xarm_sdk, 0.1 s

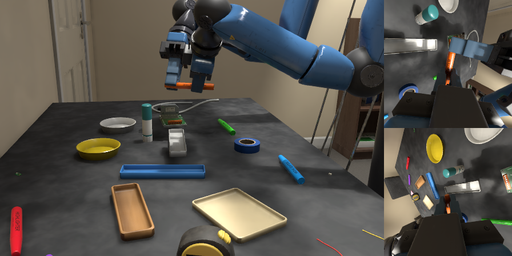R 506 -70 146, 22 58 -78, -20 -76 -62, 14. L 444 -44 148, 3 -64 -76, -20 -75 63, 14. Base. Camera 576 853 316, -12 -95 -30, -99 13 1
right.set_servo_cartesian([506.4, -69.9, 146.2, -141.3, -3.2, -17.0])
right.set_gripper_position(126)
left.set_servo_cartesian([444.3, -44.0, 147.6, 140.7, -8.7, -7.6])
left.set_gripper_position(131)
base.move(0.0, 0.0, 0.0)

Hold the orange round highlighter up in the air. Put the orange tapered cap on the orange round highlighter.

right.set_servo_cartesian([509.6, -70.3, 146.9, -141.2, -2.9, -17.0])
right.set_gripper_position(2)
left.set_servo_cartesian([445.1, -44.8, 147.4, 140.6, -8.9, -7.5])
left.set_gripper_position(1)
base.move(0.0, 0.1, 0.0)
